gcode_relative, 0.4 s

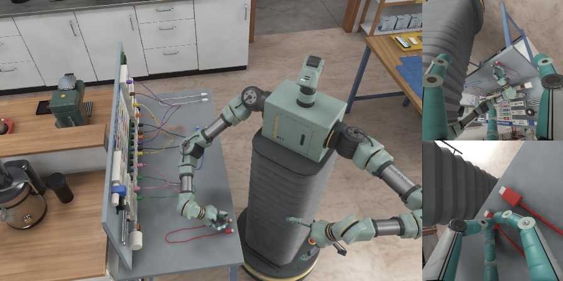R 382 -132 15, -53 47 -71, 53 -47 -71, 6, tips 0 -5 140, 14 2 145, -14 2 144. L 383 231 286, -2 -53 -85, 88 39 -27, 142, tips 0 82 147, 71 -41 147, -71 -41 147. Base. Camera 1040 354 1491, -52 -43 -74, -61 79 -4

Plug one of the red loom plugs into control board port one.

T1 G91 G1 X-0.1 Y-2.3 Z8.6 A0.5 B0.9 C0.0 S14.5
T1 M100 (thumb) 0.0 -1.8 1.6
T1 M100 (index) -1.8 0.7 -1.1
